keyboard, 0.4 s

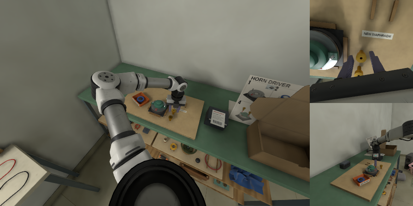R 128 595 471, 0 100 1, 99 1 -11, 42. Base. Camera 1433, 0 74 67, 100 0 0

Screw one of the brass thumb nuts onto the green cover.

> r4 x21
